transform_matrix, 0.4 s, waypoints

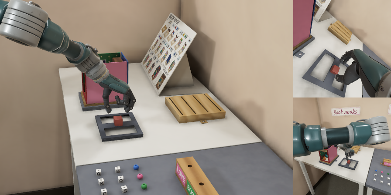R 554 -131 876, 0 1 -100, 99 12 0, 46, tips 15 17 124, 24 77 125, 6 77 125, -10 41 66, -21 39 60. Base. Camera 487 -1380 1462, 12 91 -40, 99 -13 1
matrix: -0.124 0.992 -0.005 0.554 0.992 0.124 0.007 -0.131 0.007 -0.004 -1.000 0.876; gripper: 0.046; thumb: 0.015 0.017 0.124; index: 0.024 0.077 0.125; middle: 0.006 0.077 0.125; ring: -0.010 0.041 0.066; little: -0.021 0.039 0.060
base: 0.000 0.000 0.000

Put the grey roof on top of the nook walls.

matrix: -0.114 0.994 -0.003 0.555 0.994 0.114 0.005 -0.130 0.005 -0.002 -1.000 0.835; ring: -0.010 0.040 0.066
